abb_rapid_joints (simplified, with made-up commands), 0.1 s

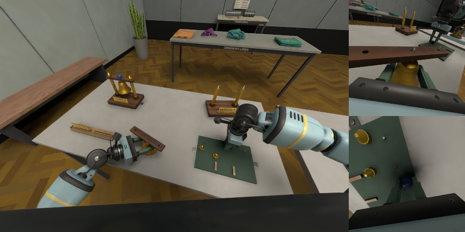R joints 81 55 -77 111 -110 85 -14, 439 -277 843, 0 -1 -100, 93 -37 0, 29. L joints 23 34 -23 111 -93 39 -57, 450 105 864, 43 -86 -27, -89 -45 0, 55. Torso joints 452. Base. Camera 166 -4 1365, 67 -3 -74, -4 -100 0
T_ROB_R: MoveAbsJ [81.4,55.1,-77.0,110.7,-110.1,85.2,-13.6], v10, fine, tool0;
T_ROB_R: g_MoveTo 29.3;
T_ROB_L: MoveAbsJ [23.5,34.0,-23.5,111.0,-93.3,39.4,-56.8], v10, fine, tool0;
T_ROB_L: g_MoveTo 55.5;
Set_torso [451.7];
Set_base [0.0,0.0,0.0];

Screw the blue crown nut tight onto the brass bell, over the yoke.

T_ROB_R: MoveAbsJ [82.0,55.3,-76.5,111.3,-109.3,86.1,-13.4], v30, fine, tool0;
T_ROB_R: g_MoveTo 23.8;
T_ROB_L: g_MoveTo 47.6;
